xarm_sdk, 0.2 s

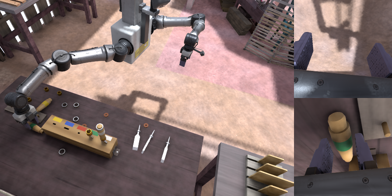R -90 -901 41, 18 -13 -98, -5 99 -14, 40. L 449 2 108, 0 0 -100, 0 -100 0, 94. Base. Camera 678 -1064 983, -26 56 -79, 87 49 6
right.set_servo_cartesian([-90.2, -901.4, 41.2, -172.0, 9.9, -175.8])
right.set_gripper_position(358)
left.set_servo_cartesian([448.7, 2.4, 107.6, -180.0, 0.0, 0.0])
left.set_gripper_position(850)
base.move(0.0, 0.0, 0.0)

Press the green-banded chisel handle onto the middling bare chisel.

right.set_servo_cartesian([-86.9, -903.9, 25.2, -172.0, 9.8, -175.8])
